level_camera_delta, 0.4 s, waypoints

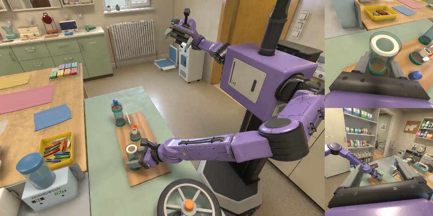R 53 207 760, -33 7 -94, -89 -34 29, 94. L -150 604 446, -84 50 22, 25 0 97, 52. Base. Camera 658, -2 60 80, 100 4 0

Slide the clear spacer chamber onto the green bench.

R500500500 L501516500500500500490 B500500500
